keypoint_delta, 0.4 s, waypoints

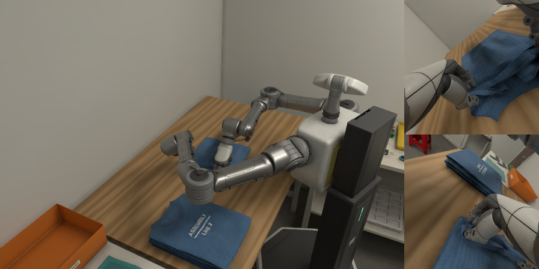R 101 1028 1270, 4 100 6, -47 7 -88, 22, tips 15 32 135, 25 70 136, 6 70 135, -11 70 131. L -73 1028 1356, 6 99 14, -40 15 -90, 24, tips 15 -31 134, 25 -70 135, 7 -71 135, -11 -71 131. Base. Camera 1073, 0 54 84, 100 1 0

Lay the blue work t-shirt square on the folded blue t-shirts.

R501504507469510444462481430t499495500i500505500m500505500r500505500 L511502512459479412464515424t499504500i500495500m500496500r500496500 B500500500
